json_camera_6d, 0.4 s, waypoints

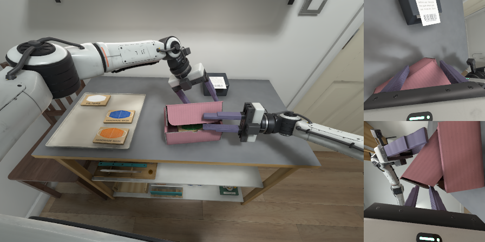R 84 2 498, -99 -4 10, 2 85 53, 33. L 89 -73 614, 50 58 64, 85 -19 -49, 105. Base. Camera 503, 0 -65 -76
{"right": {"position": [0.084, 0.002, 0.498], "rotation": [0.104, -0.530, 0.842, 0.023, 0.847, 0.531], "gripper": 0.033}, "left": {"position": [0.089, -0.073, 0.614], "rotation": [0.163, -0.794, 0.586, 0.850, -0.188, -0.491], "gripper": 0.105}, "base": [0.000, 0.000, 0.000]}

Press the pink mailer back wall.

{"right": {"position": [0.086, 0.002, 0.496], "rotation": [0.169, -0.328, 0.929, 0.018, 0.944, 0.330], "gripper": 0.032}, "left": {"position": [0.087, -0.075, 0.604], "rotation": [0.230, -0.806, 0.546, 0.832, -0.128, -0.539], "gripper": 0.105}, "base": [0.000, 0.000, 0.000]}
